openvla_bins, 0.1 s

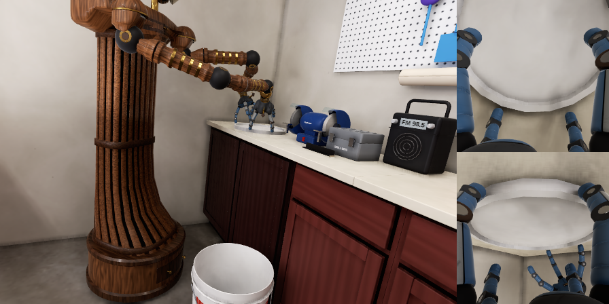R 230 -211 1835, -1 67 74, -59 -61 53, 194, tips 0 -104 181, 103 -2 182, 0 109 179, -109 0 179. L 164 -270 2089, 22 95 -24, -20 -19 -96, 190, tips 0 110 179, 110 0 179, 2 -100 182, -110 0 179. Camera 1207, 11 -97 -21

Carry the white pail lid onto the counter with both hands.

128 117 124 128 128 128 255 128 128 128 129 128 128 128 128 128 128 128 128 128 117 125 128 128 128 255 128 128 128 128 128 128 128 128 128 128 128 128
